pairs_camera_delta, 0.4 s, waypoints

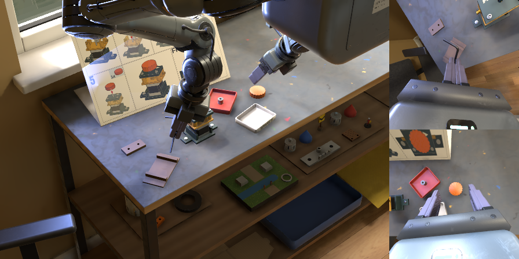R 192 -157 1793, -35 37 86, 74 -45 50, 67. L -45 4 1565, -30 66 69, 95 27 16, 3. Base. Camera 1148, -2 -75 -66

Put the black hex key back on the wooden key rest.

R: position x=-15 y=+4 z=+27 rotation rx=+0.3 ry=-0.1 rz=+0.0 | L: position x=-21 y=+54 z=+18 rotation rx=-14.2 ry=-3.2 rz=+16.9 grip=-3 | base forward=+0 left=+0 turn_left=+0.0
